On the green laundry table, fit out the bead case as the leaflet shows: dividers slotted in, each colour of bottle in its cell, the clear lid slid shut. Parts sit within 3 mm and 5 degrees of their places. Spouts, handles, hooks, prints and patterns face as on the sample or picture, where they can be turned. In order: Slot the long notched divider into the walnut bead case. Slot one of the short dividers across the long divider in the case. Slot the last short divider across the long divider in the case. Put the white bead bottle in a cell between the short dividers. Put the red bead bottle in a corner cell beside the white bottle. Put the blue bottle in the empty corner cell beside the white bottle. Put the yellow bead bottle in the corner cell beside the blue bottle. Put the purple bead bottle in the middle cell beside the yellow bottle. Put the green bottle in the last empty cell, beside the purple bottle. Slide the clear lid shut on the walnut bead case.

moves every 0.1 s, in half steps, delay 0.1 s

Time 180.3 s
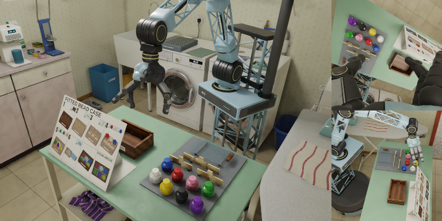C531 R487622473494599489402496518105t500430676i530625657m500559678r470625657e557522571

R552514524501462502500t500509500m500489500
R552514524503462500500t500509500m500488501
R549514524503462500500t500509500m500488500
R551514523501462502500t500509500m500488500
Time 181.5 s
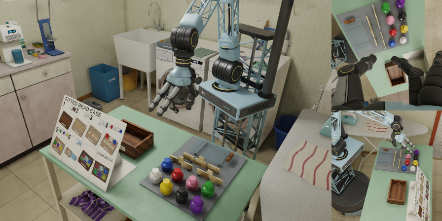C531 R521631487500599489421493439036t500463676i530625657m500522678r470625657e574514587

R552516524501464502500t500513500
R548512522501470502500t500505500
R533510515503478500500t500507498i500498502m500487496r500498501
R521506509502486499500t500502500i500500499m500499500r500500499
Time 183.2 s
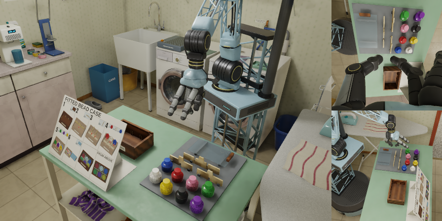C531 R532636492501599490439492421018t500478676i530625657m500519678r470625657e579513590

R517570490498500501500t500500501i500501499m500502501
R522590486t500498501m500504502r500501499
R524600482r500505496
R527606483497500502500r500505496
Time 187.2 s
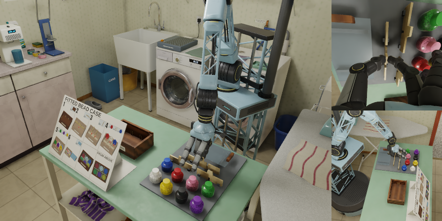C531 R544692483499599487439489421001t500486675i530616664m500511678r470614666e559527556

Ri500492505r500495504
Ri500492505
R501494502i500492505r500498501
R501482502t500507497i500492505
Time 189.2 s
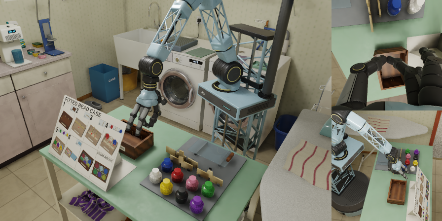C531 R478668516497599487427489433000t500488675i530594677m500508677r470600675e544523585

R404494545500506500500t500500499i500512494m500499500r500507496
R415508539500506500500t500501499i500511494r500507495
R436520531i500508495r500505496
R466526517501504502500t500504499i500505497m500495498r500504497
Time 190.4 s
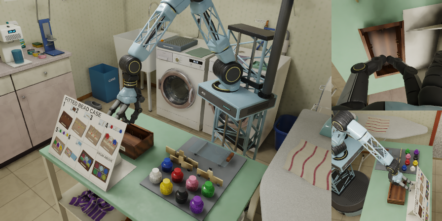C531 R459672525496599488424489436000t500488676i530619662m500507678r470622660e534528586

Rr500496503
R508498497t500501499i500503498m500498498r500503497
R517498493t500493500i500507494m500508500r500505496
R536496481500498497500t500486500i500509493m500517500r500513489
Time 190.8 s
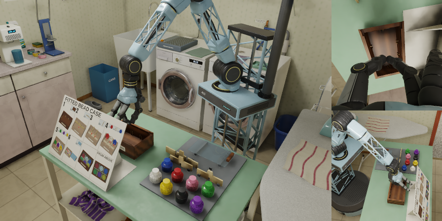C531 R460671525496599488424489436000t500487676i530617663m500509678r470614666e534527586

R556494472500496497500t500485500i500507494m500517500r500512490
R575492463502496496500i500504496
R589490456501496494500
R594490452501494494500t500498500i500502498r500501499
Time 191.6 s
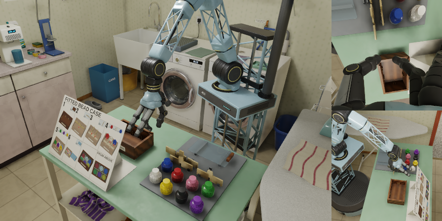C531 R494668507503599489427494432030t500472676i530625657m500526678r470624657e549522581

R592490453500494493500
R592492453501494492500i500502498
R592490453
R586490455501496494500
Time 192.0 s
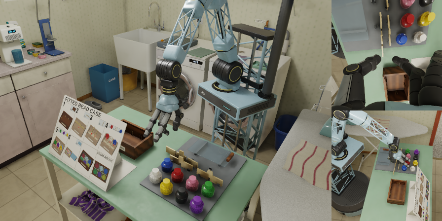C531 R514666497507599490430498429030t500472676i530622659m500526678r470624657e555521578

R578490461501496494500
R556494472499496496500
R539496482
R520498490
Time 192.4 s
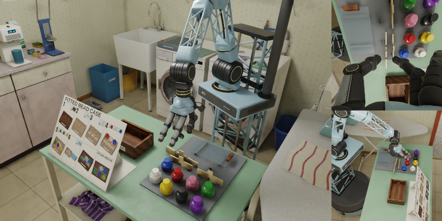C531 R526664490509599490431499427030t500472676i530622659m500526678r470624657e558520577

R508500497500500497500
hold
hold
hold
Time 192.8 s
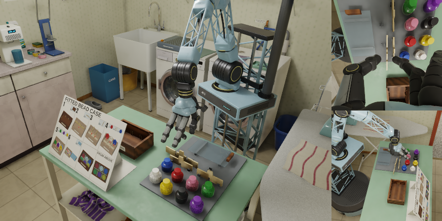C531 R527664490510599491431500427030t500472676i530622659m500526678r470624657e558520576

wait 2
R494508505498500501500t500504500m500497500
R489520508497502502500t500506500m500495500
R480540517494504502500
R473556524492506503500t500501500m500499500
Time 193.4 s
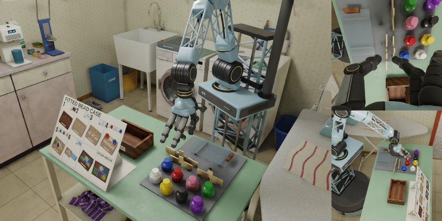C531 R526667491509599489431499428023t500476676i530622659m500523678r470624657e556521576

R468564528491506501500t500504499i500502498m500495499r500499501
R472564525492506503500t500502500i500503497m500499500r500500499
R480550517494504502500t500502499m500498499r500500499
R490532510497502502500t500505498i500501499m500494498r500498502
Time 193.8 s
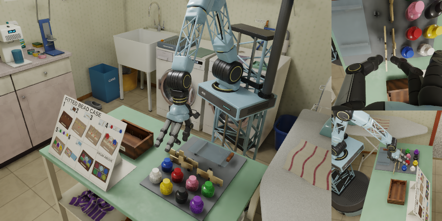C531 R520680496507598484428494431017t500479676i530622660m500519678r470623658e549524574

R496514505t500500501i500504496m500500501r500502499
Rt500499501m500501501
R502500499
Ri500503497
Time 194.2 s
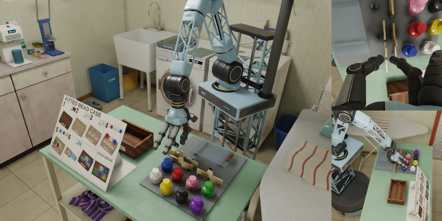C531 R519683497507598483428493431016t500480676i530621660m500518678r470625657e548524574

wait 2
Ri500503497
hold
Ri500503497
Ri500503497
Ri500503497
Ri500507494
R502508499
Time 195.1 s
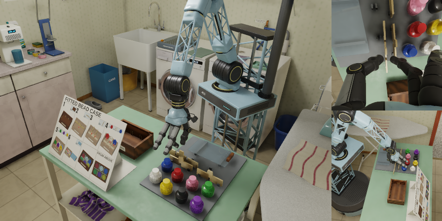C531 R519683497506598483428493431017t500479676i530617663m500519678r470625657e548524574

R504520495i500508493
R509536491i500503497
R510542490
R509538491
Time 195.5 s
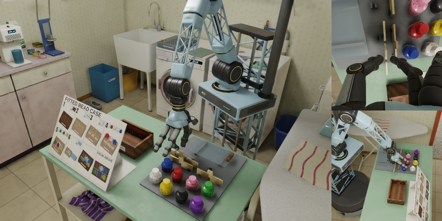C531 R521688496507598483428493431017t500479676i530625657m500519678r470625657e545527569

R507526493
R505514496
hold
R500500500
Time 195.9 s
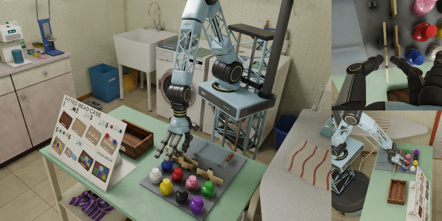C531 R522693494506598483428493431017t500479676i530625657m500519678r470625657e543529566

hold
Rt500502500m500499500
Rt500505500m500495500
hold
Rt500505500m500495500
Rt500505500m500495500
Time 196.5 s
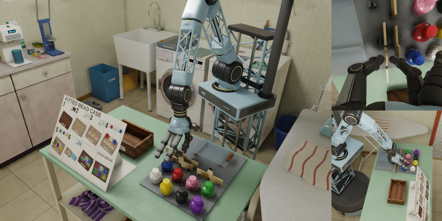C531 R522693494506598483428493431009t500483676i530625657m500515678r470625657e543529566

Rt500505500m500495500
Rt500505500m500495500
Rt500502499i500499501m500497499
Rt500504497i500496504m500492496r500498502
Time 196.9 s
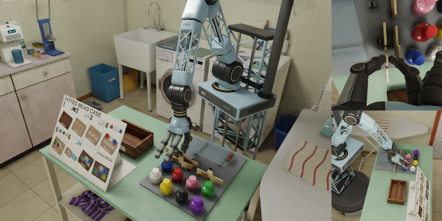C531 R522693494506598483428493431003t500487677i530625657m500513679r470625657e543529566

Rt500507496i500493506m500488494r500493506
Ri500493506r500490508
Rt500508497i500492506m500489495r500491507
Ri500492506r500492506
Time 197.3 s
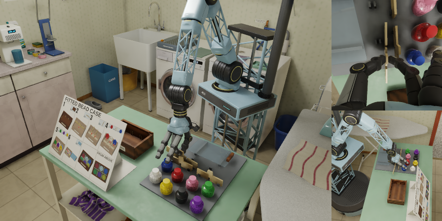C531 R522693494506598483428493431001t500487675i530618663m500511678r470617664e543529566

Ri500492506r500492505
Ri500492505r500492505
R500498500i500492505r500492505
R500488500i500493504r500492505
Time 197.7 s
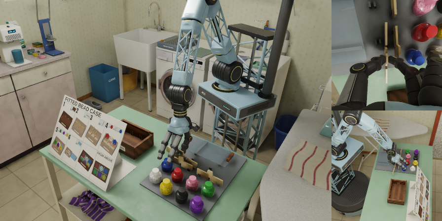C531 R522693494506598483428493431001t500487675i530608670m500511678r470608670e543529566

R498474501i500493504r500492504
R498452501
R492432506i500495503r500496502
R467428516500502500500i500496502r500496502
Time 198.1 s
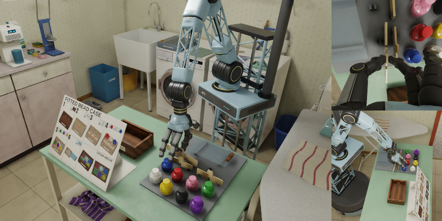C531 R521686494506598482428492431001t500487675i530601674m500511678r470599675e548525572

R438436530
R416458538499504498500
R406474543
R401484544502504499500i500499500r500499500
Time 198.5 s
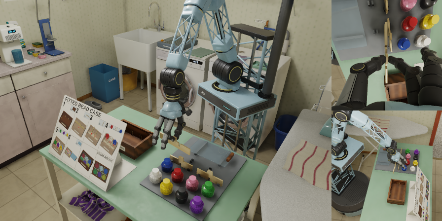C531 R508675501506598482426492433001t500487675i530597676m500511678r470596676e548522581

R400484545503504500500
R402484546501504502500
R402484546500504500500i500498501
R402484546500504500500e462512525
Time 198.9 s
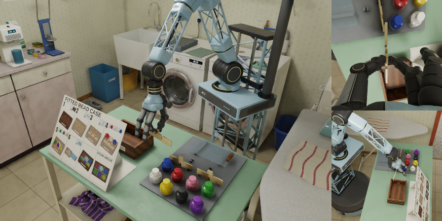C531 R488671510506598482425493435001t500487675i530596676m500511678r470595676e541524585

R401484544501504502500
R402486546501504502500
R403492543500504500500
R413506540500504500500
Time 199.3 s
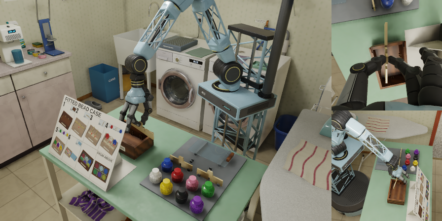C531 R467668520506598482423493437001t500487675i530595677m500511678r470595676e533528589

R430520533
R458526518
R481524508
R497514502
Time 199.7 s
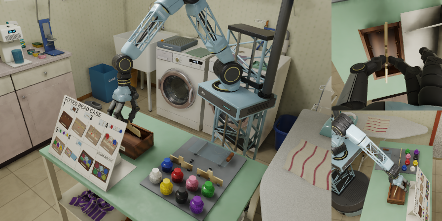C531 R455672526506598482422493438001t500487675i530595677m500511678r470595676e526532590

hold
R502500499
hold
hold
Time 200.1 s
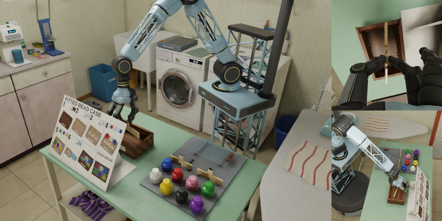C531 R455673526505598482422493438001t500487675i530594677m500511678r470595676e525532590

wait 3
R501508502498502501500t500506498m500490496
R501518502498502504500t500505498m500491496
R501528502i500501499m500492497
R501530502498496501500t500504498i500502499m500493497r500502499
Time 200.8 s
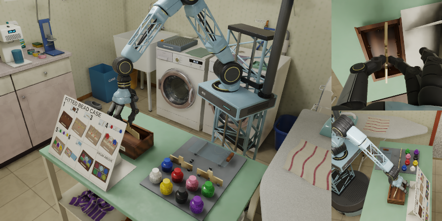C531 R455676526504598481421491439001t500487676i530594677m500511678r470595676e525533590

R500528500500490500500i500504498r500504498
R500522500500482500500t500504499i500505498r500505498
R499518498500478500500i500505498m500494498r500505498
R498516501500476500500i500504498r500504498
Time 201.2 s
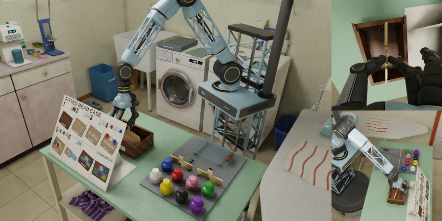C531 R455681526505598481427491432002t500486676i530599675m500511678r470599674e520535590

R500516500500482500500i500503498r500503498
R500514500500490500500i500503498r500503498
R500508500500496500500
Ri500502499r500502499
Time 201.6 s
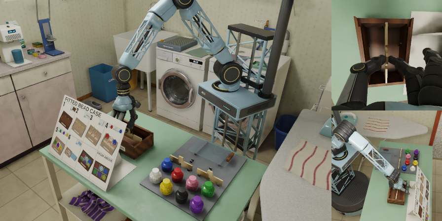C531 R455684526507598482435491424002t500487676i530603672m500512678r470603672e517537591

hold
hold
R501506502502498499500
R501512502502496499500
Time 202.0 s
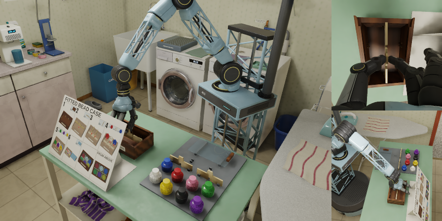C531 R455685526507598482436491424002t500487676i530604672m500512678r470604671e517538590

R500516500
R500518500
R500520500
R500522500
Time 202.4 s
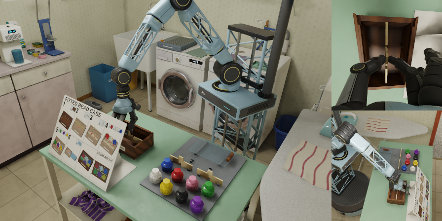C531 R455688527508598483437492423002t500487676i530604672m500512678r470604671e515540590

R500522500
R500522500
R500518500
R500512500
